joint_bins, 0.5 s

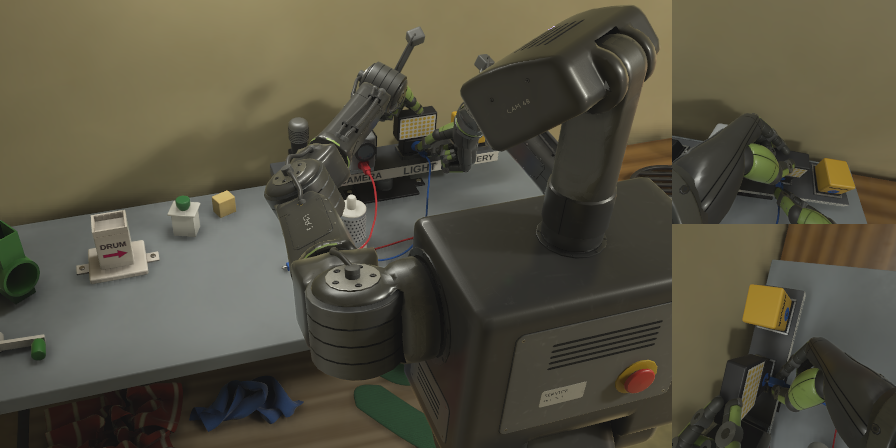R joints 51 12 -28 74 25 -87 136, 672 -125 104, 57 63 -53, 5 -67 -74, 2, tips 16 32 124, 18 54 126, 7 45 63, -10 43 57, -22 42 51. L joints 76 -1 -66 47 45 -47 90, 711 -107 182, 19 -72 -67, -93 -35 10, 0, tips 15 -36 124, 16 -58 126, 6 -44 74, -10 -40 66, -22 -39 60. Torso joints 391. Base. Camera -517 400 926, 76 -22 -61, -28 -96 0

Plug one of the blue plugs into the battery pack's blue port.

122 131 129 140 128 123 131 0 127 122 130 126 134 131 128 128 128 127 128 127 128 128 128 128 128 128 128 128 128 128 15 128 128 128 128 128 128 128 128 128 128 128 128 128 128 128 128 128 128 128
